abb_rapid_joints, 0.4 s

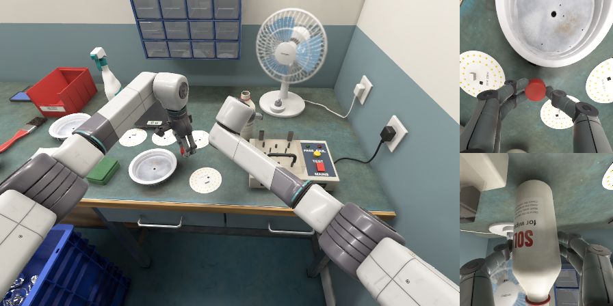R joints 67 -5 -58 54 -4 -64 -25, 854 -3 121, 80 -11 -59, 14 99 0, 63, tips 0 -42 145, 12 38 147, -12 39 147. L joints 79 18 -53 41 -126 93 57, 741 199 52, 0 0 -100, 75 66 0, 24, tips 0 21 145, 12 -20 146, -12 -20 146. Torso joints 197. Camera 190 6 606, 70 5 -72, 6 -100 -1
T_ROB_R: MoveAbsJ [66.9,-4.6,-58.4,53.7,-3.9,-64.4,-25.0], vmax, fine, tool0;
T_ROB_R: g_MoveTo 63.3;
T_ROB_R: Set_thumb [0.0,-42.0,145.3];
T_ROB_R: Set_index [11.5,38.2,146.5];
T_ROB_R: Set_middle [-11.5,38.6,146.6];
T_ROB_L: MoveAbsJ [79.4,17.7,-52.9,41.1,-125.9,92.8,57.2], vmax, fine, tool0;
T_ROB_L: g_MoveTo 24.0;
T_ROB_L: Set_thumb [0.0,21.3,145.0];
T_ROB_L: Set_index [11.5,-19.6,146.3];
T_ROB_L: Set_middle [-11.5,-20.1,146.3];
Set_torso [196.8];

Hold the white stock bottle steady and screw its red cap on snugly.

T_ROB_R: MoveAbsJ [59.8,-0.5,-59.3,71.2,-4.9,-69.0,-29.3], vmax, fine, tool0;
T_ROB_R: g_MoveTo 48.3;
T_ROB_R: Set_thumb [0.0,-18.9,141.3];
T_ROB_R: Set_index [11.5,20.5,143.5];
T_ROB_R: Set_middle [-11.5,19.9,143.5];
T_ROB_L: MoveAbsJ [86.3,18.8,-51.0,45.3,-124.6,102.4,77.8], vmax, fine, tool0;
T_ROB_L: g_MoveTo 9.0;
T_ROB_L: Set_thumb [0.0,1.8,137.0];
T_ROB_L: Set_index [11.5,-3.2,140.4];
T_ROB_L: Set_middle [-11.5,-4.2,140.4];
